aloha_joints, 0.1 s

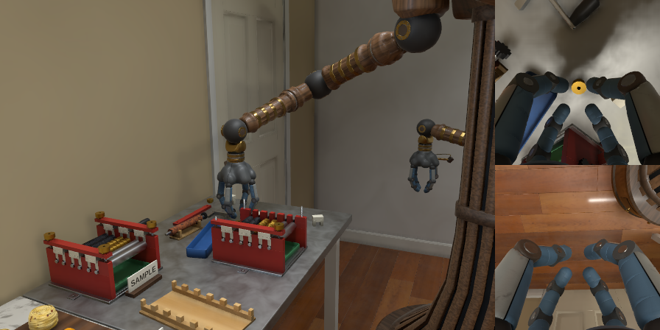R joints -50 -24 51 117 18 -100 -66, 421 -357 725, 0 -1 -100, 32 95 -1, 31, tips 0 -25 178, 26 0 179, 0 26 178, -26 0 179. L joints -7 71 110 97 -67 -74 22, 490 625 815, 0 0 -100, 50 -87 0, 42, tips 0 31 179, 31 0 179, 0 -30 179, -31 0 179. Torso joints 415. Base. Camera -685 1362 1309, 81 -54 -23, -56 -83 -3
[-0.116, 1.234, 1.925, 1.702, -1.167, -1.286, 0.388, 0.21, 0.000, 0.031, 0.179, 0.031, 0.000, 0.179, 0.000, -0.030, 0.179, -0.031, 0.000, 0.179, -0.877, -0.414, 0.887, 2.035, 0.316, -1.750, -1.150, 0.16, 0.000, -0.025, 0.178, 0.026, 0.000, 0.179, 0.000, 0.026, 0.178, -0.026, 0.000, 0.179, 0.415, 0.000, 0.000, 0.000]

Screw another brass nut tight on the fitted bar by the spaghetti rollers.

[-0.115, 1.211, 1.940, 1.679, -1.145, -1.269, 0.396, 0.22, 0.000, 0.031, 0.179, 0.031, 0.000, 0.179, 0.000, -0.031, 0.178, -0.031, 0.000, 0.179, -0.877, -0.414, 0.887, 2.035, 0.316, -1.750, -1.150, 0.16, 0.000, -0.026, 0.178, 0.027, 0.000, 0.179, 0.000, 0.025, 0.178, -0.026, 0.000, 0.179, 0.415, 0.000, 0.000, 0.000]
